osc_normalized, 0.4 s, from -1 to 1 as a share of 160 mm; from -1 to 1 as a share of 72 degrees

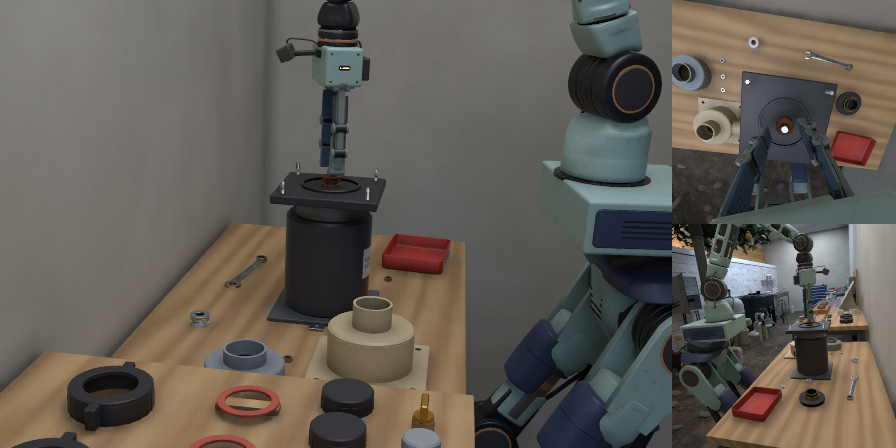R 459 -56 263, 0 -1 -100, 23 -97 1, 48. Camera 507 1360 571, -4 -96 -28, -100 3 4

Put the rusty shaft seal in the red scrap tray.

[0.002, -0.007, -0.088, 0.000, 0.000, 0.000, 0.31]
